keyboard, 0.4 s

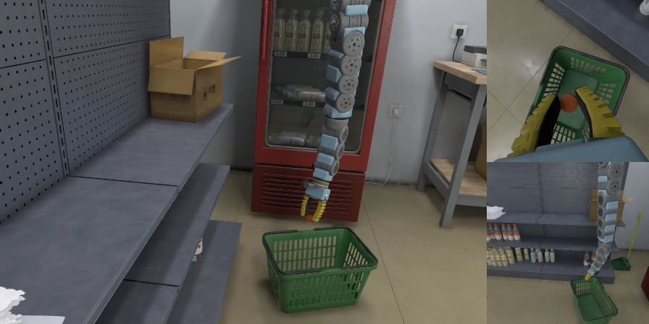R 294 770 1339, -25 93 -27, -73 0 68, 28. Base. Camera 1168, 1 37 93, 100 -4 0

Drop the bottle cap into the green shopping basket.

> f37 s1 x4
